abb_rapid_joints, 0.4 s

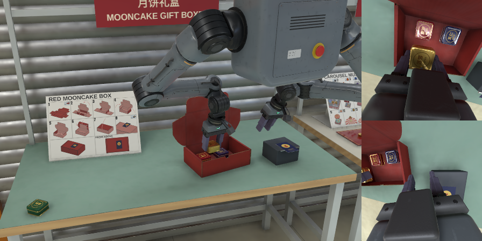R joints -33 32 -11 134 -36 -62 67, 278 -190 149, 39 16 -91, 7 -99 -15, 41. L joints 46 24 -90 111 -84 -57 173, 300 67 110, 22 0 -97, 0 -100 0, 57. Torso joints 564. Base. Camera -854 798 775, 83 -42 -37, -46 -89 -1
T_ROB_R: MoveAbsJ [-32.7,32.2,-10.9,133.8,-36.0,-62.5,66.6], vmax, fine, tool0;
T_ROB_R: g_MoveTo 40.5;
T_ROB_L: MoveAbsJ [46.2,24.1,-90.2,110.6,-84.1,-56.7,173.0], vmax, fine, tool0;
T_ROB_L: g_MoveTo 57.1;
Set_torso [564.3];
Set_base [0.0,0.0,0.0];

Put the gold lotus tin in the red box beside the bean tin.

T_ROB_R: MoveAbsJ [-32.6,32.1,-10.9,133.8,-36.1,-62.5,66.7], vmax, fine, tool0;
T_ROB_L: MoveAbsJ [43.4,25.7,-95.7,102.3,-61.8,-58.0,153.4], vmax, fine, tool0;
T_ROB_L: g_MoveTo 47.5;
Set_base [0.0,0.1,0.0];
